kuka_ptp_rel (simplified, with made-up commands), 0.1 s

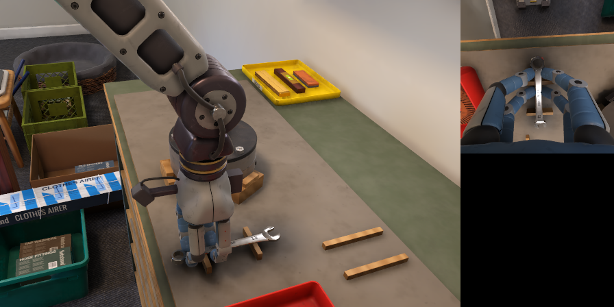R joints -2 16 124 0 40 -87, 740 13 34, 0 0 -100, 3 100 0, 7, tips 19 -10 146, 18 13 146, -18 13 146, -18 -10 146. Torso joints 293. Base. Camera 617 -377 483, 31 77 -56, 94 -35 4

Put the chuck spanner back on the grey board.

PTP_REL {A1 0.00, A2 0.05, A3 0.02, A4 0.00, A5 -0.07, A6 0.00}
GRIP(0.0)
SET_thumb({thumb_x -0.7, thumb_y -8.0, thumb_z 4.1})
SET_index({index_x 0.0, index_y 10.5, index_z 5.5})
SET_middle({middle_x 0.0, middle_y 12.0, middle_z 6.0})
SET_ring({ring_x 0.0, ring_y -10.5, ring_z 5.5})
